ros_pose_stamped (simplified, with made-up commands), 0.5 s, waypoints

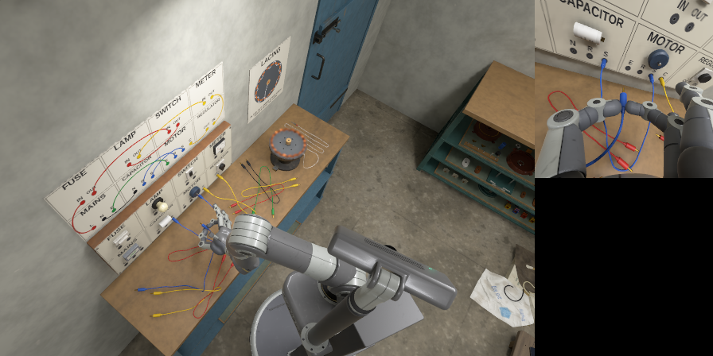R 513 348 978, 84 32 -43, 47 -83 31, 5, tips 0 -16 158, 30 93 176, 0 12 161, -30 94 177. Base. Camera -116 444 2381, 46 -26 -85, -39 -92 7
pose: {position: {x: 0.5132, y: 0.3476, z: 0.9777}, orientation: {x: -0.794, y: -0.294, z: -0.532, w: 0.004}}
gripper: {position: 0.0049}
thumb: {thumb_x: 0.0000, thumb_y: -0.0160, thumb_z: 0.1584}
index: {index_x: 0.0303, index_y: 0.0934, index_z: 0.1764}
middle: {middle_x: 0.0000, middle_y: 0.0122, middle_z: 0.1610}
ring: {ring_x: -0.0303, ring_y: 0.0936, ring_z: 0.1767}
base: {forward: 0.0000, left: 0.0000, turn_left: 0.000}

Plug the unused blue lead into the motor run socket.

pose: {position: {x: 0.6000, y: 0.3217, z: 0.9477}, orientation: {x: -0.777, y: -0.320, z: -0.541, w: -0.036}}
gripper: {position: 0.0000}
thumb: {thumb_x: 0.0000, thumb_y: -0.0040, thumb_z: 0.1515}
index: {index_x: 0.0303, index_y: 0.0935, index_z: 0.1764}
middle: {middle_x: 0.0000, middle_y: -0.0068, middle_z: 0.1489}
ring: {ring_x: -0.0303, ring_y: 0.0937, ring_z: 0.1762}
base: {forward: 0.0001, left: 0.0000, turn_left: 0.000}
